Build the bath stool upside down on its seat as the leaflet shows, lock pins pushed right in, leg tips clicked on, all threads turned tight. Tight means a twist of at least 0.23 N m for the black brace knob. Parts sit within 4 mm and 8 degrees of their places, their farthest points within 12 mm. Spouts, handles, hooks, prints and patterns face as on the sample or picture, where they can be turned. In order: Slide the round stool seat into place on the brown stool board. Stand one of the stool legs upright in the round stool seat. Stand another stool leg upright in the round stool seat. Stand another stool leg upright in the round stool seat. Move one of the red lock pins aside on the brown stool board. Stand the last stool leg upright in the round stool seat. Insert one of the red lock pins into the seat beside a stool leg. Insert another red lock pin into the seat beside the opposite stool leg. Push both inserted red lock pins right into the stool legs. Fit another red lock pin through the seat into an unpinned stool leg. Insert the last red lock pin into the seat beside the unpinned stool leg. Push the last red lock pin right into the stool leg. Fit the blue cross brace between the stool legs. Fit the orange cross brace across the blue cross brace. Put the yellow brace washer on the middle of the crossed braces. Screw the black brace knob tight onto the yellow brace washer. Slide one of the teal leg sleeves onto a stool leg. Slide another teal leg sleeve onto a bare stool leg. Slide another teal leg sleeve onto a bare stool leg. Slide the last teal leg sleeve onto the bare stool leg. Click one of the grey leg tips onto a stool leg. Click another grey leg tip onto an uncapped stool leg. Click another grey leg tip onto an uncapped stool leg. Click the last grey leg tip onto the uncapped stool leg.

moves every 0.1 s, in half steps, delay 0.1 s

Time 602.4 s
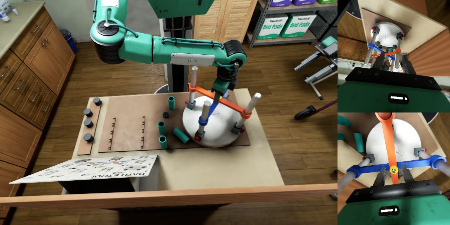C557 R546642359499600500555501584045e454570361 L617615362438577486522500402050e671557459

R474448496500488500500 L456542482497494511500
R451440492500474500500 L438562474494492516500
R420450485500456500500 L422580468493490520500
R397466482500442500500 L415586463493488522500
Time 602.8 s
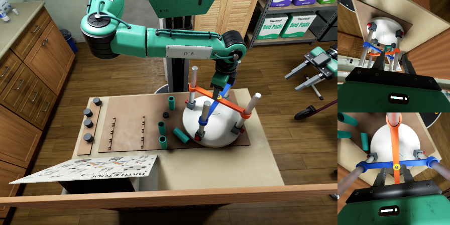C557 R542632358499600499547501588045e449564360 L609624358433572482525500403050e670560454

R388478480500436500500e395472507 L415588463493488522500
R391484484500434500500 L415586465491488523500e474564445
R401494489500434500500 L422582466491488521500
R409510498500434500500 L433572469494488518500
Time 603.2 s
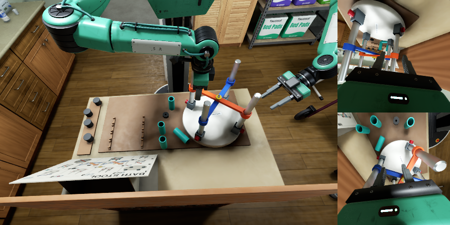C557 R520627354499600499504501600045e427558361 L591642349424559473533500406050e666572443

R419530505498434500500 L449550477497492511500
R429544513498434500500 L466526486497496505500
R440562523500436500500 L482508494
R449578527500436500500e461526518
